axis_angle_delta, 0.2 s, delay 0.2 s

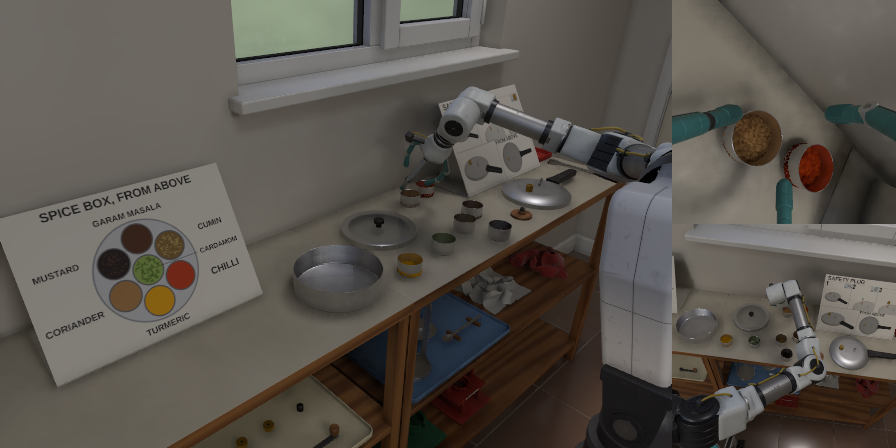R 790 -387 86, 61 -19 -77, 11 -94 32, 79, tips 0 -46 199, 39 23 199, -40 23 199. Base. Camera -110 709 656, 66 -59 -46, -66 -75 0

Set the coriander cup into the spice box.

position: 1.7 -0.3 -3.5; rotation: -0.84 0.08 0.54 0.1; gripper: 7.9; thumb: 0.0 0.1 0.0; index: -0.1 0.0 0.0; middle: 0.1 0.0 0.0
base: 0.0 0.0 0.0
